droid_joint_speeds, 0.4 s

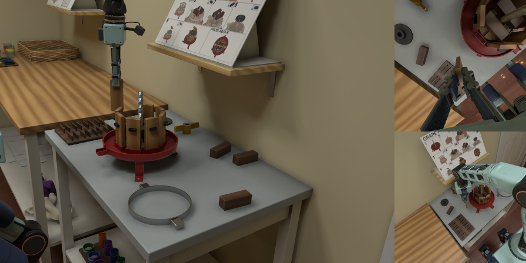R joints -21 16 -14 104 5 61 34, 473 74 226, 0 1 -100, -48 -88 0, 11. Torso joints 294. Base. Camera 19 -1106 550, 51 77 -37, 84 -54 5

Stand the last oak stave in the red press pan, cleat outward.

[0.42, -0.01, 0.03, 0.03, -0.01, -0.02, -1.36, 1.00, 0.000, 0.000, 0.000, 0.000]
